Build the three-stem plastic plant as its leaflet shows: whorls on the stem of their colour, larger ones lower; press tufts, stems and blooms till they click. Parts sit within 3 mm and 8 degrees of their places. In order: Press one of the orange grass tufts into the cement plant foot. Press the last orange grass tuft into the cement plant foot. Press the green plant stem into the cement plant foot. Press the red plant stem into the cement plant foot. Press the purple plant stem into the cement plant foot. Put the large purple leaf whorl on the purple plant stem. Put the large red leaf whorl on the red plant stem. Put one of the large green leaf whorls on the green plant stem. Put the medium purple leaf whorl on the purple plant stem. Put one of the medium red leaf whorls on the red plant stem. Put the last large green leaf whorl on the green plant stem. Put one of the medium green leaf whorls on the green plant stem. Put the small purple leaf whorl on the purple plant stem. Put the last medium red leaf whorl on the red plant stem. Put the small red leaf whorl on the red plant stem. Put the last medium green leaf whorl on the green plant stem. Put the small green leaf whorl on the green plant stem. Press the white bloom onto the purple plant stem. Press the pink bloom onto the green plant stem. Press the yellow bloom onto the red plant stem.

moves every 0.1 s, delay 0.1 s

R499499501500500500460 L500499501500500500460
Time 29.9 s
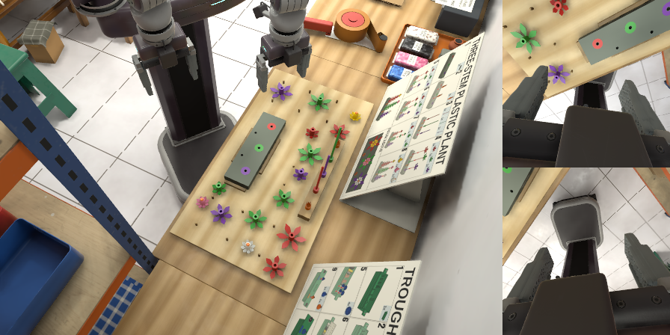C560 R454658399499600500410499457094e430543430 L516670410499600500409500458094e508554448

R493495501499502499460 L505495499499500500460
R484488501497504498460 L513489495498500499460
R471482501495506498477 L523483489497501498500
R458478501495506499500 L533478484496501498500
R450476500496506499500 L541477481496501498462
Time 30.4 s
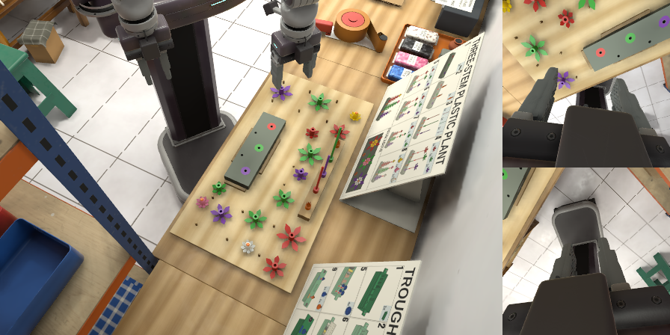C560 R445653399502600496407500463031e423540435 L524665406500600497409499459056e510553450

R447476500495507499500 L545478479496500497500
R454480500495507500500 L546482479497500497500
R463484500495506500500 L547485479497501497500
R477490500497505501500 L541491481496501497500
L532497485496501498500
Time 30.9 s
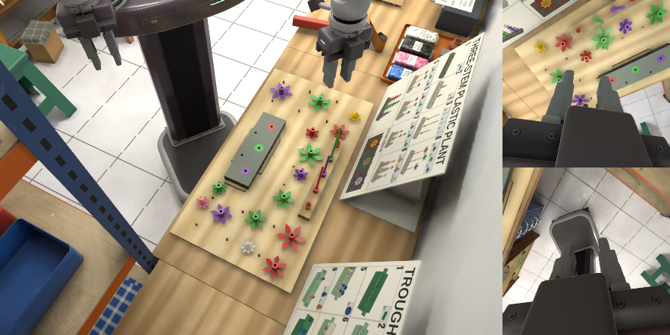C560 R423642400505599487404501474031e410537454 L547655395503599490408499460032e519555449

R496499501 L520501491497501498500
L509501496
hold
hold
hold
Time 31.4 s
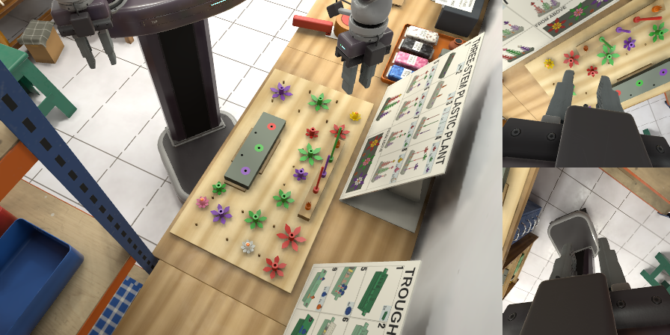C560 R421642400503599487403499475031e410537456 L554655391505599487408499461032e523558448

hold
hold
R500499501 L499498501
hold
hold
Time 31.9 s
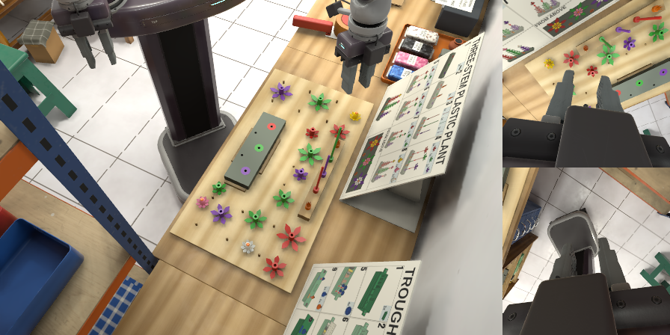C560 R421642400503599487403499475031e410537456 L554655391505599487408500461032e523557448

R499499501
hold
L499500501
R499503501e500503501 L499503501e500503500
R499508501e500509501 L499508501e500509500
R500514501e500515501 L500514501e500515501
R500519501e500519500 L500519501e500519500
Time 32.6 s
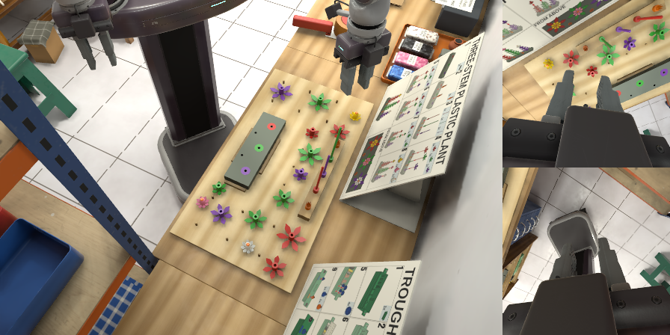C560 R421644400503599487403499475031e410538456 L554657391505599487408500461032e523559448

R499524501e501521497 L500524501e501522499
R499526501e501521496 L499525501e501523499
R499524502e500521498 L499523501e500522500
R500520501e500521501 L499520501e500521500
R500519501e500521501 L500519501e500521500
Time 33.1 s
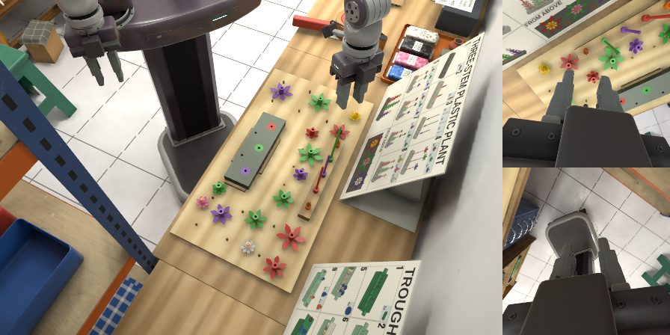C560 R421655400503599487403499475031e410549455 L554668391505599487408500461032e523570447

R499520501e500521500 L500520501e500521500
R499522501e500521500 L500521501e500521500
R500522501e500521500 L499521501e500521500
R500519501e500521502 L499519501e500521501
R499518501e500521502 L499519501e499521501
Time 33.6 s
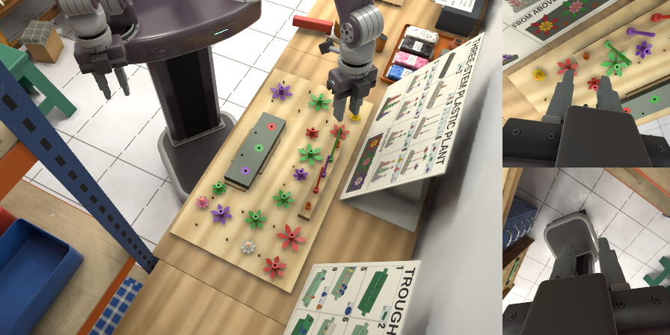C560 R421668400503599487403499475031e410560454 L554681391505599487408500461032e523582447

R499520501e500521500 L500520501e500521500
R499521501e500521500 L500520501e500521500
R500521501e500521500 L500520501e500521500
R500521501e500521501 L499521501e500521500
R499520501e500521501 L499520501e500521500
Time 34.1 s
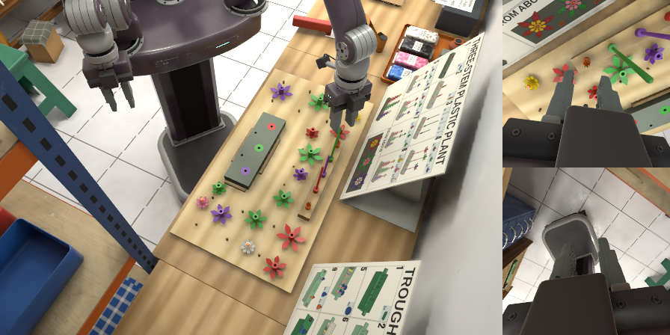C560 R421679400503599487403499475031e410572455 L554692391505599487408500461032e523593447

R499518501e499521503 L499518501e499520501
R500513501e499520506 L500512501e498518503
R500507501e499512505 L500506501
hold
hold
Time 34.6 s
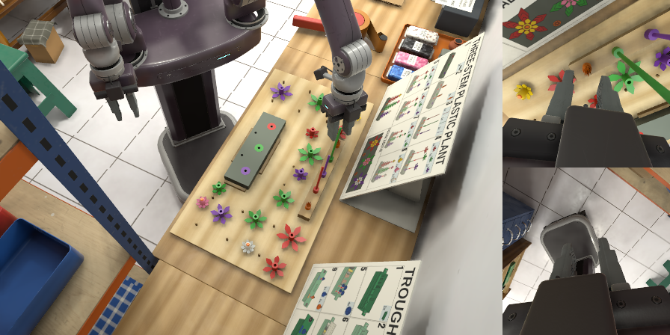C560 R421687400503599487403499475031e410582457 L554700391505599487408500461032e523602448

hold
hold
hold
L500509499
L500518498499499500500
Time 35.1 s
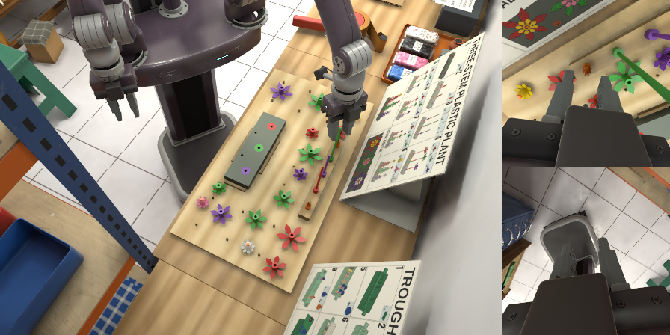C560 R421687400503599487403499475031e410582456 L554700391505599487408500461032e523602448

L500521497
L500517498
L500512499
R499499501 L500507500
hold
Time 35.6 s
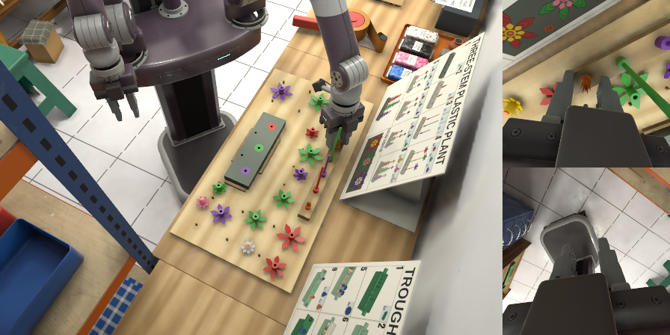C560 R421687400503599487403499475031e410582456 L554709390505599487408499460032e525607444

hold
L499499501500500500468
hold
hold
hold
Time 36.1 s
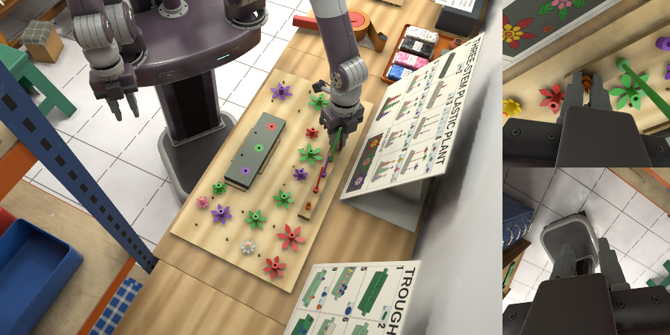C560 R421687400503599487403499475031e410582456 L554710390505599487408499460012e525608444

L500497500
L500488501
L499476501
L499465501
L496462502
L483471504
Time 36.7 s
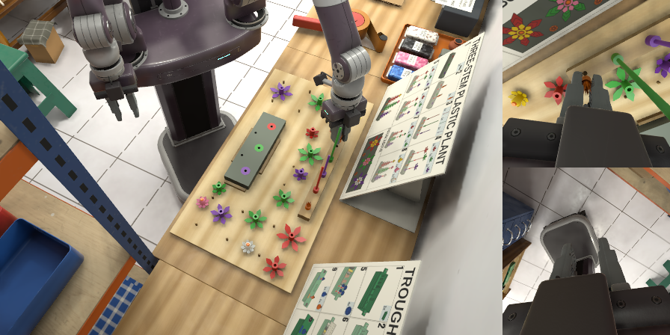C560 R421687400503599487403499475031e410582456 L554701389505599486408499460012e523603447

L468484506
L457494508
L451500510
L449504510
L449506510
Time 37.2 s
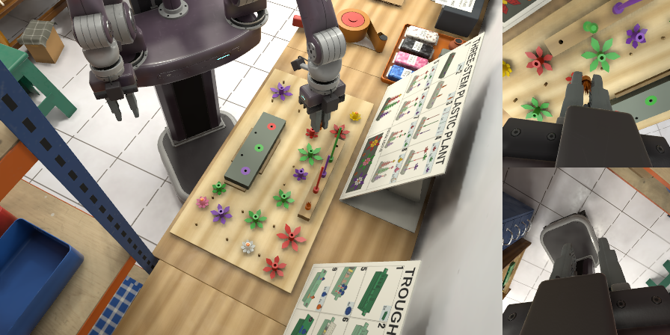C560 R421687400503599487403499475031e410582456 L540693392506599486408500460012e513595453

L449508510
L450510511
L452511510
L455512509
L464513507
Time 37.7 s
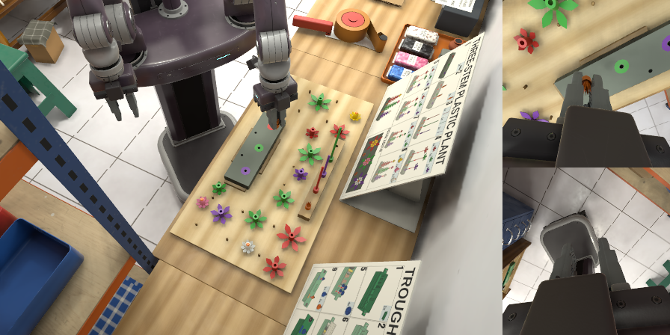C560 R421687400503599487403499475031e410582456 L512698399506599487408500460012e501593456

L474513506
L486511503
L495509502
hold
hold
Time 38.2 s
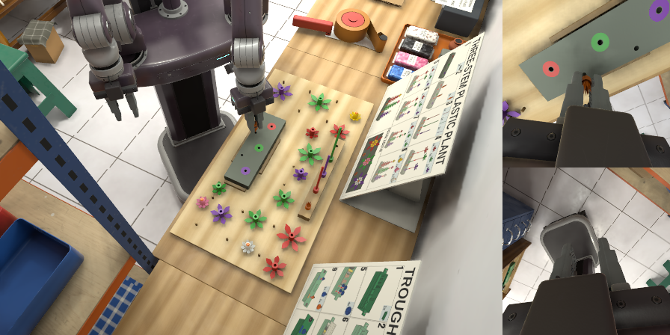C560 R421687400503599487403499475031e410582456 L500704401506599487408500460012e497594454

hold
hold
L501500501499500501500
L502501501
L502502501
L501502501
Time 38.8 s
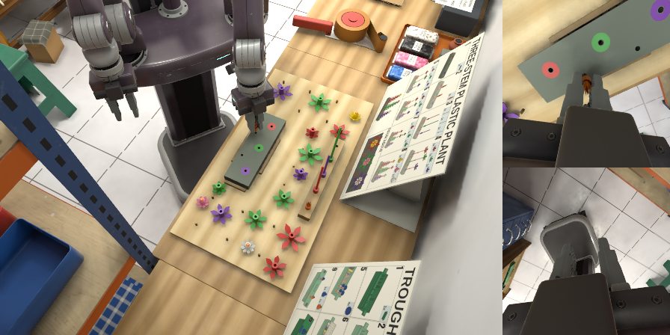C560 R421687400503599487403499475031e410582456 L500704401504599486408498460012e497594454

L500504501
L499505501
L499504501
hold
hold
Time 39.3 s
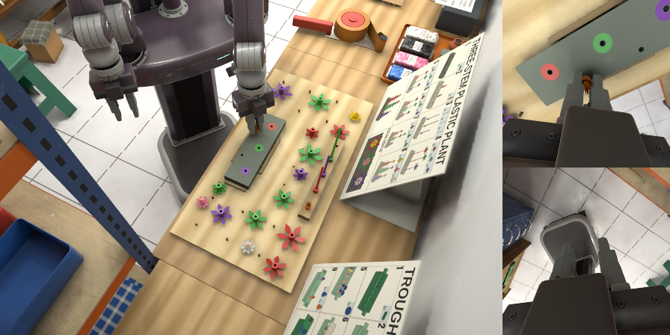C560 R421687400503599487403499475031e410582456 L500706401505599486408499460012e497595453

hold
L500504500
L500509500
L500511500
L500509500
L500509501
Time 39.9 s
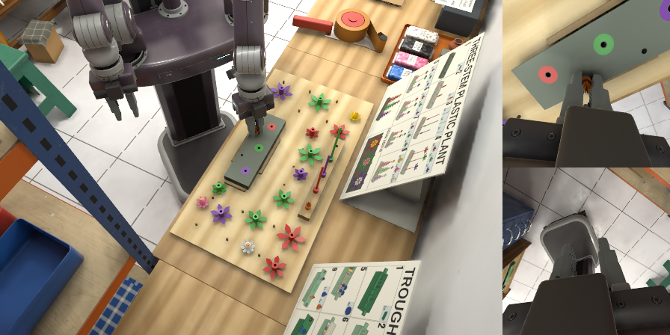C560 R421687400503599487403499475031e410582456 L500709401505599486408499460013e497596452

hold
L500503501
L500499501
L500497501
L500495500
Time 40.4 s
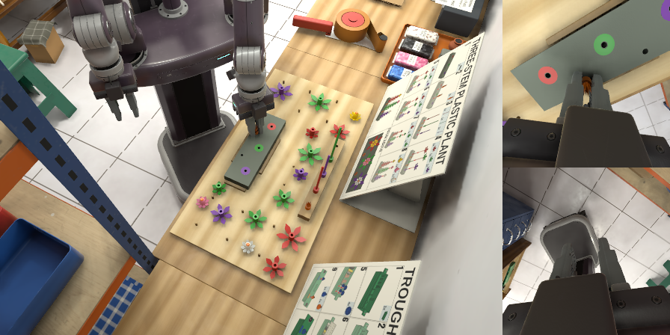C560 R421687400503599487403499475031e410582456 L500709401505599486408499460013e497597452

hold
hold
hold
L500498501
L500500501499500499519
hold
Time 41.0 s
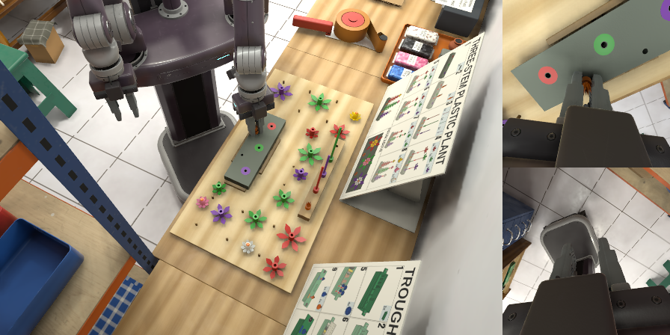C560 R421687400503599487403499475031e410582456 L500709401504599487408499460013e497596452

L500498501500500500500
hold
L501498500500499500500
L502491496497495498500
L505482491494490497500
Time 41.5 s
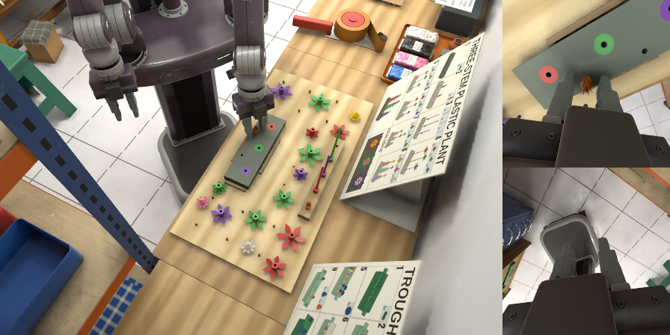C560 R421687400503599487403499475031e410582456 L501708401505599486409499459032e497596452

L511477480492488496500
L518477468492487495500
L523482459493487495500
L525487455493487495500
L525491453493487494500
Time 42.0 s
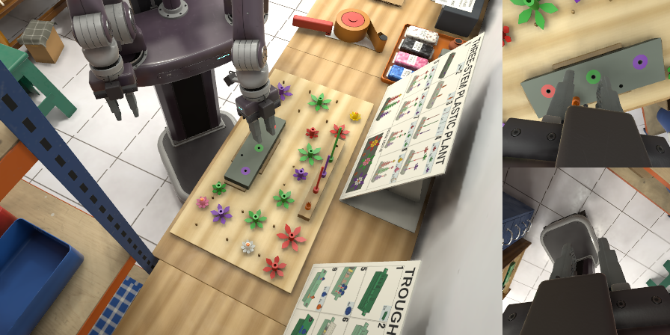C560 R421687400503599487403499475031e410582456 L507698388516596476419499442032e497596452

L525494454493487493500
L525498454493488493500
L525500454493488493500
L525503455494487493500
L524506458494487492500
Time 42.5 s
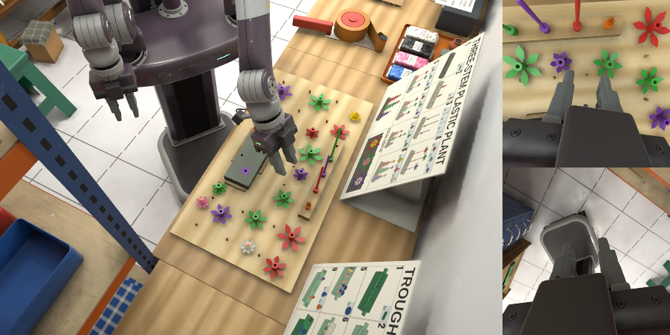C560 R421687400503599487403499475031e410582456 L518696366530591472433499426032e499606438

L519509466494488492500
L513508476494489492500
L507505488496493494500
hold
hold
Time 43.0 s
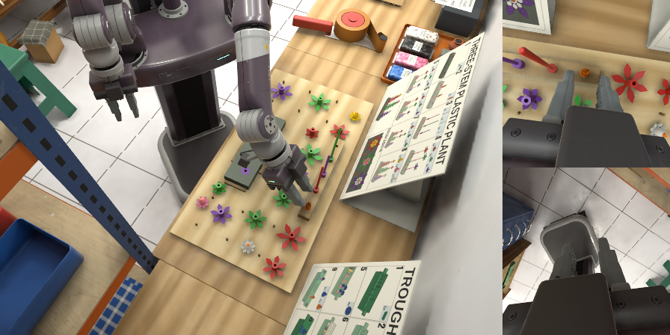C560 R421687400503599487403499475031e410582457 L528700347548584473451499413032e499621426

hold
L505508498500500500500
L509515496
L510518497
L508514498500500500500
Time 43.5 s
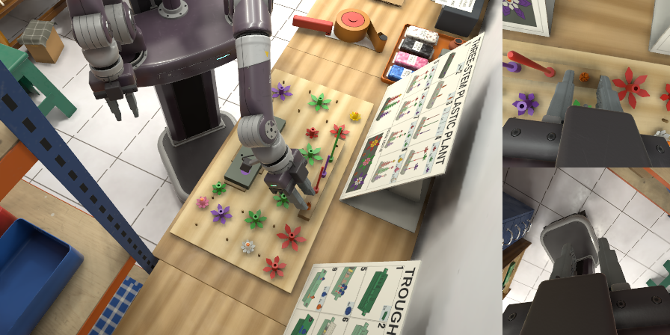C560 R421687400503599487403499475031e410582456 L530704346548583473452499413032e500625424

L506509499
L503505499
hold
hold
hold
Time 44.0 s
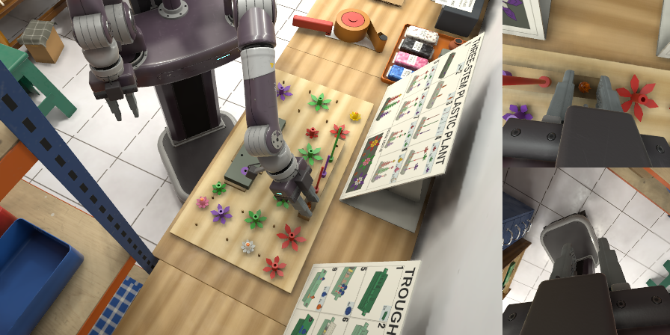C560 R421687400503599487403499475031e410582456 L532709345548583473452500412032e501629422

L500499501500500500469
hold
hold
hold
L500493501
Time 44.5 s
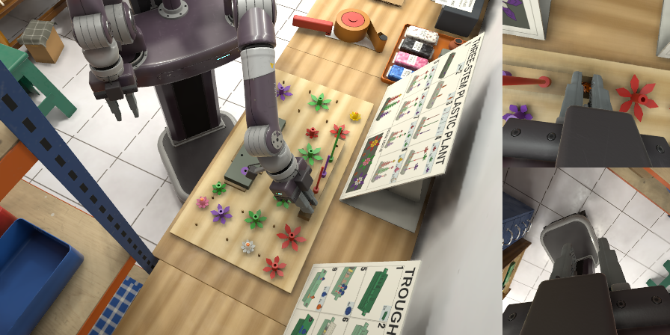C560 R421687400503599487403499475031e410582456 L532709345548583473452500412013e501629422

L501482502
L500470502
L500462502
L493465508
L482477517
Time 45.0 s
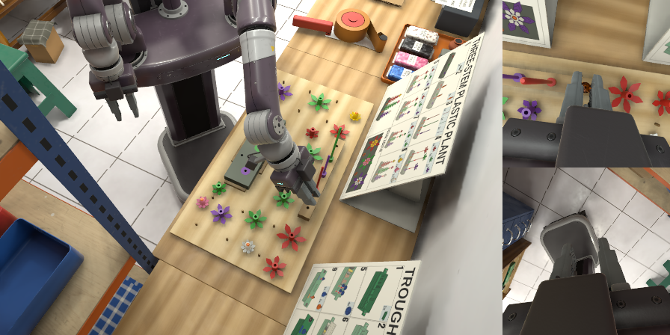C560 R421687400503599487403499475031e410582456 L532696345548583473451499413013e501623425

L472489526
L466497533
L463502536
L462505536
L462508535
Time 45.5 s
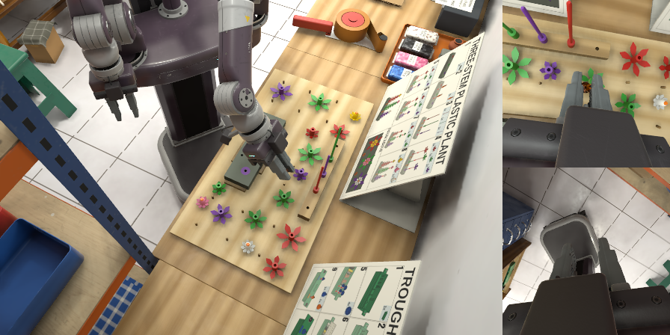C560 R421687400503599487403499475031e410582456 L516692360549583472451499413013e494610435

Re500501500 L462510535e481487515
L463511535
L464512534
L470514529
L478514523
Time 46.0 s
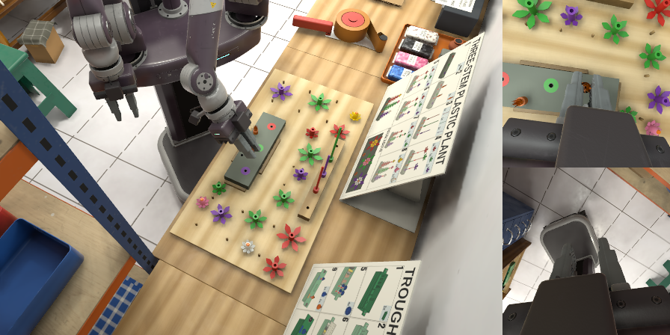C560 R421687400503599487403499475031e410582456 L497698378549583472452500413013e484604444

L487512514
L494510507
L499507502
L500503501
hold
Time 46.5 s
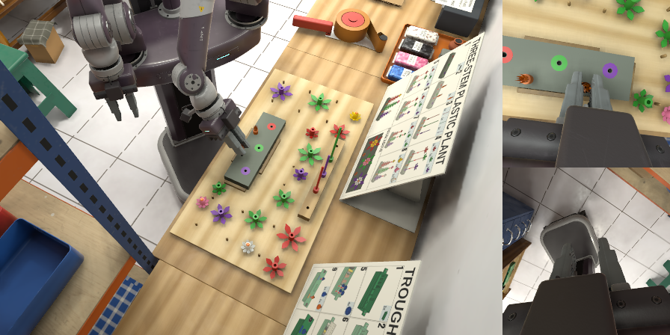C560 R421687400503599487403499475031e410582456 L493703383549583473452500412013e480605445

hold
hold
hold
L501499500
hold
L501499501
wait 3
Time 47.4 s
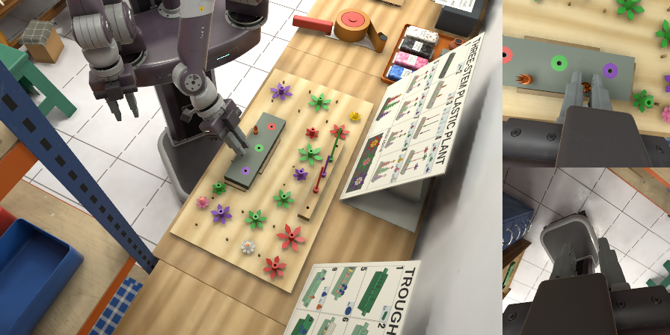C560 R421687400503599487403499475031e410582456 L493703383549583473452500412013e480605445

L501501500
L500503500
L500505501
L500505501
L501503501
L501501501
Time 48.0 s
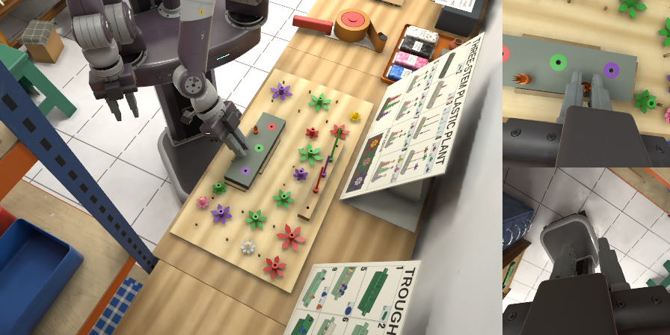C560 R421687400503599487403499475031e410582456 L493705383549583473452500412013e480607444

hold
hold
L500505501
L500509501
L501511501
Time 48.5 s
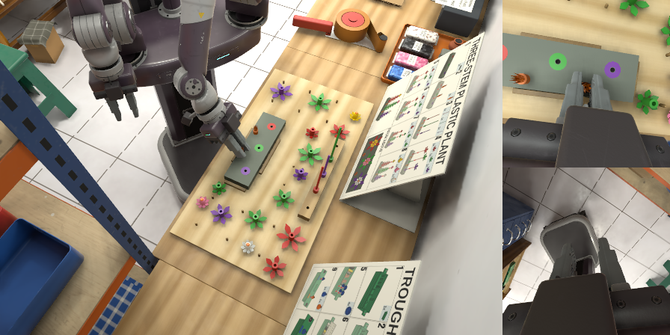C560 R421687400503599487403499475031e410582456 L493707383549583473452500412013e480607443

L501509501
L501509501
hold
L501503500
L501499500
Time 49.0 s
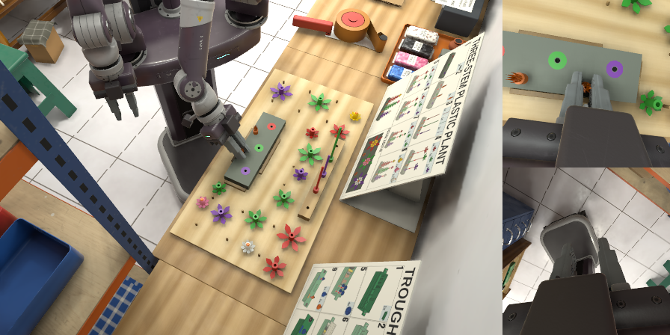C560 R421687400503599487403499475031e410582456 L493708383549583473452500412013e479609442

L501496500500500501500
L501495500
L500495500
hold
hold
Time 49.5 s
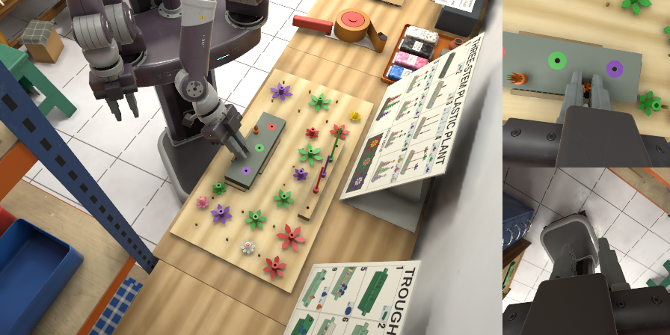C560 R421687400503599487403499475031e410582457 L493707383548583473452500412013e480608443

L500497501
hold
L500499501
L500500501500500499519
hold
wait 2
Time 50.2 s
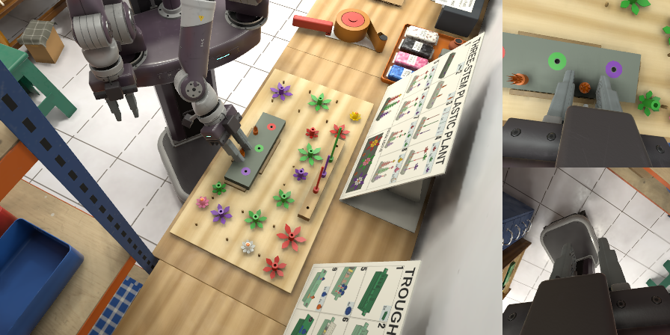C560 R421687400503599487403499475031e410582456 L493707383549583473452500412032e480608443

L500498502500501501500
L501490502501504502500
L503480502502508504500
L511470504503510505500
L519464507503511505500
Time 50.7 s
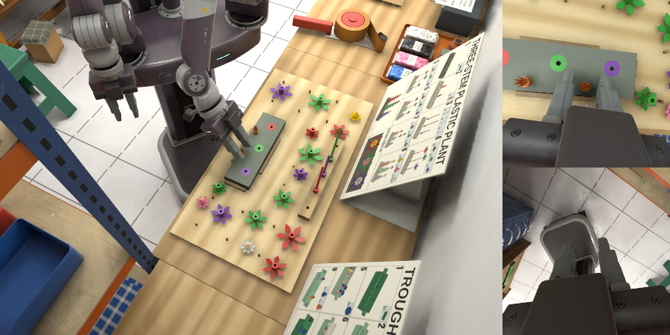C560 R421687400503599487403499475031e410582456 L493703383545585471447500415032e482604446

L529463509503511504500
L536467510504511504500
L542472510504510504500
L544477510504510504500
L546481509505510503500
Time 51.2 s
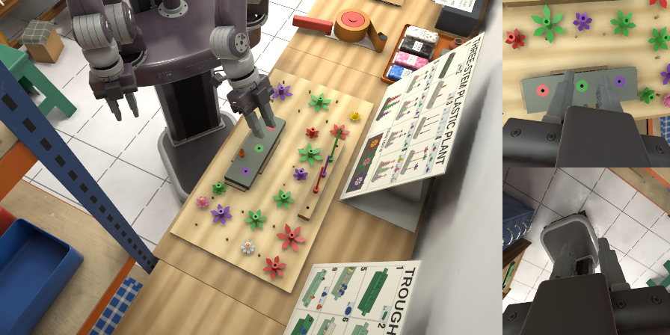C560 R421687400503599487403499475031e410582456 L509686386531590469430499428032e494591459

L548484507505510503500
L550488503505511503500
L549493499504511503500
L547499493504510502500
L543504487505510502500
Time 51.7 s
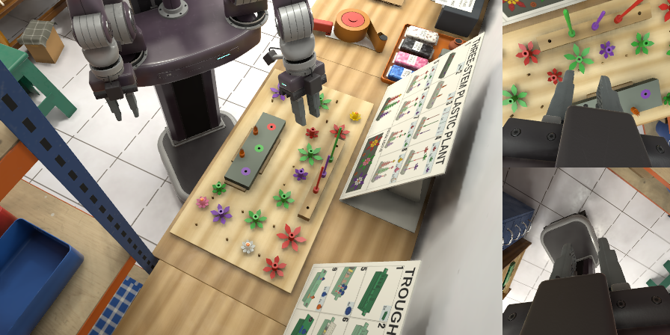C560 R421687400503599487403499475031e410582456 L534679388518594471417498444032e506589462

L531507483505511502500
L519508484504510502500
L509505490503507501500
L502502497
hold
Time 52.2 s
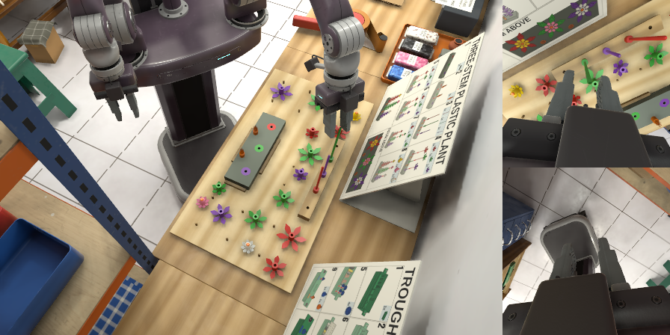C560 R421687400503599487403499475031e410582457 L548682380509597476409498459032e516596451

hold
hold
hold
hold
L499499501
hold
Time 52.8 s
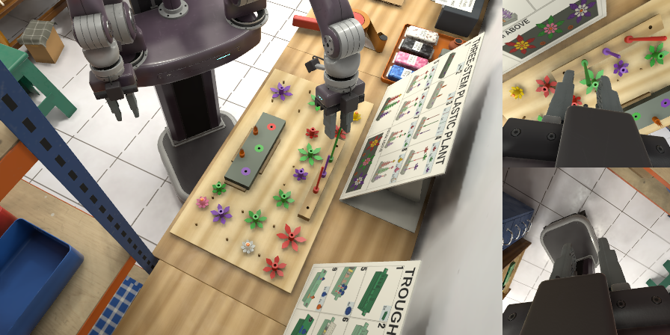C560 R421687400503599487403499475031e410582456 L548682380509597476409498459032e516596451

hold
hold
L501508499
L502516497
L502519496
L501516497
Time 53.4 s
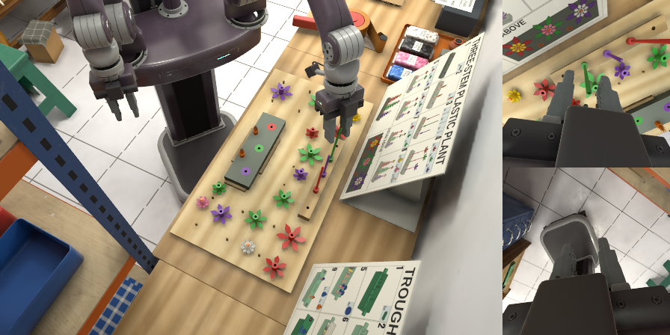C560 R421687400503599487403499475031e410582456 L548686379509597476409499459032e517598449

L500510498
L500505499
L500502500
hold
hold
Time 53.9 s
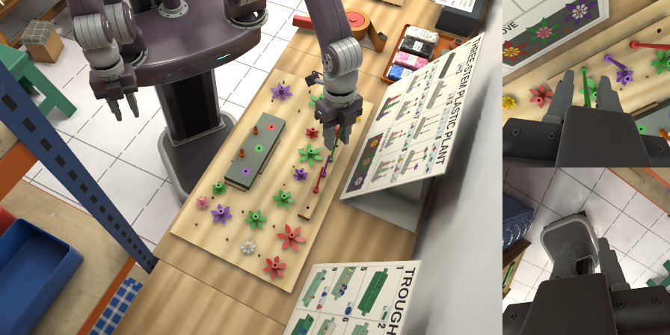C560 R421687400503599487403499475031e410582456 L549691378509597476409499459032e518601447

L499499501500500499468
hold
hold
hold
L500497501
L500486501
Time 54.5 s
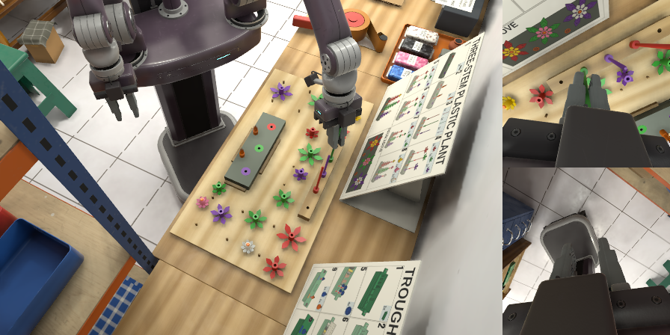C560 R421687400503599487403499475031e410582456 L549691378510597476409499459008e518601447

L497474502
L485466504
L471464507500499500500
L457473509
L448484510
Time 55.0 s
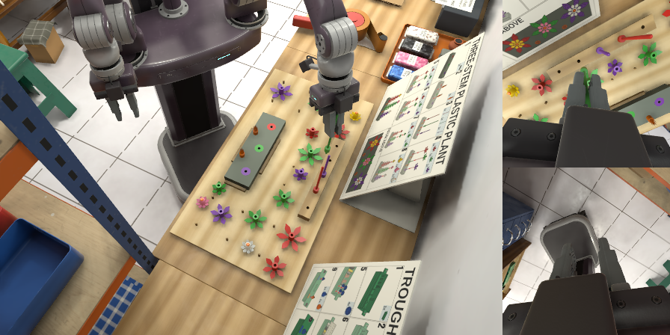C560 R421687400503599487403499475031e410582456 L543678379510596476409499459008e513595453

L444496511
L443504512
L445511512
L448515511
L460518509
